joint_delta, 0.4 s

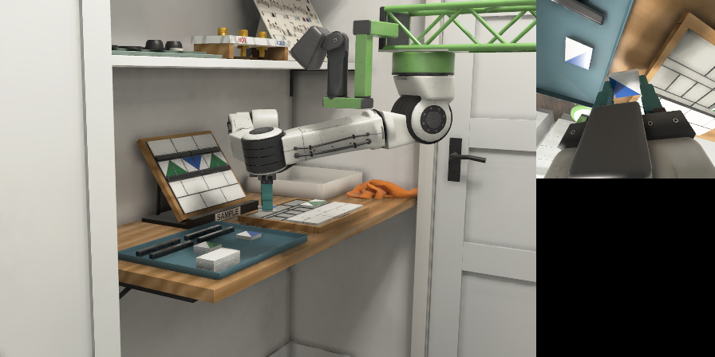R joints -52 78 85 102 -81 -99 -88, 770 -2 76, -4 1 -100, 62 -78 -3, 48. Torso joints 395. Base. Camera -282 1457 438, 58 -80 -16, -81 -58 1

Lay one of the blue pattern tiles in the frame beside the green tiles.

R555515510482490508642491 B500500500
